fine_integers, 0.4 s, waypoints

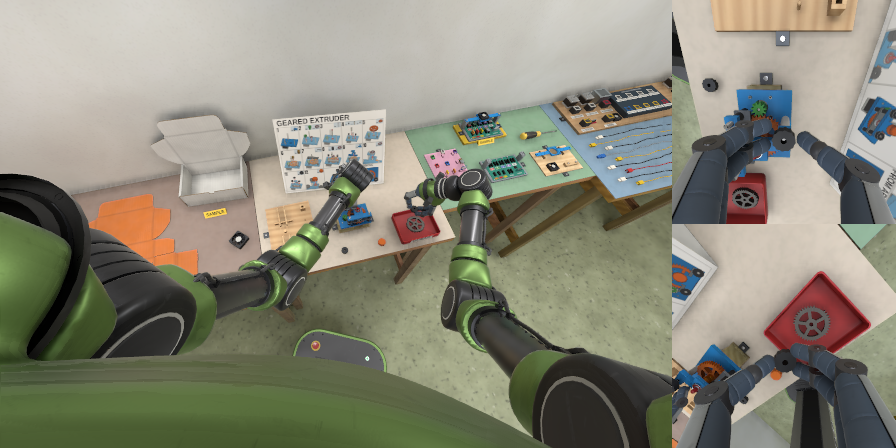R 620 -144 133, 5 20 -98, -23 -95 -21, 16, tips 0 -18 145, 12 15 147, -12 16 146. L 609 86 116, -3 -1 -100, 93 38 -3, 27, tips 0 23 145, 12 -22 147, -12 -21 146. Base. Head 13 63. Camera 96 14 962, 44 10 -89, 22 -98 0
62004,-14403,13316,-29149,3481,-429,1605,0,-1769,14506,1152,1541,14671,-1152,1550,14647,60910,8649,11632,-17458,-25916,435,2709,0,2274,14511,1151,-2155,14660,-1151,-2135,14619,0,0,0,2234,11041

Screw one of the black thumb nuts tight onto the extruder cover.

62027,-14419,13301,-29148,3480,-432,148,0,-1138,14215,1152,1044,14527,-1151,781,14370,61034,8696,11734,-2569,-31307,264,2732,0,2219,14503,1151,-2149,14652,-1151,-2117,14616,-3,-7,0,2234,11041
